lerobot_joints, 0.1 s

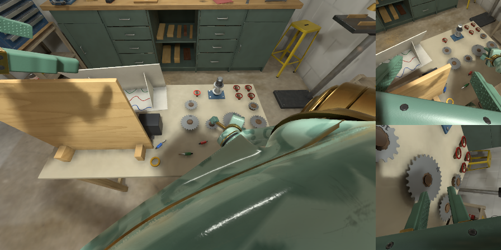R joints -13 58 -41 132 26 -133 -104, 252 -418 93, 40 -72 -57, 28 -49 82, 30. L joints 94 40 -58 124 -114 80 -10, 401 21 506, 35 -71 -61, -93 -33 -15, 110. Torso joints 439. Base. Camera 92 -40 622, 43 -30 -85, -57 -82 0
{"right_j1.pos": -13.3, "right_j2.pos": 57.6, "right_j3.pos": -40.9, "right_j4.pos": 131.8, "right_j5.pos": 26.0, "right_j6.pos": -132.8, "right_j7.pos": -104.2, "right_grip.pos": 27, "left_j1.pos": 93.9, "left_j2.pos": 40.0, "left_j3.pos": -58.3, "left_j4.pos": 123.8, "left_j5.pos": -113.8, "left_j6.pos": 79.7, "left_j7.pos": -9.9, "left_grip.pos": 100, "t1.pos": 438.9, "forward.pos": 0.0, "left.pos": 0.0, "turn_left.pos": 0.0}

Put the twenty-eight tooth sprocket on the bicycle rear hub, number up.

{"right_j1.pos": -12.2, "right_j2.pos": 52.6, "right_j3.pos": -44.5, "right_j4.pos": 126.4, "right_j5.pos": 22.1, "right_j6.pos": -132.3, "right_j7.pos": -103.0, "right_grip.pos": 27, "left_j1.pos": 93.9, "left_j2.pos": 40.0, "left_j3.pos": -58.3, "left_j4.pos": 123.8, "left_j5.pos": -113.8, "left_j6.pos": 79.7, "left_j7.pos": -9.8, "left_grip.pos": 100, "t1.pos": 439.0, "forward.pos": 0.0, "left.pos": -0.1, "turn_left.pos": 0.0}
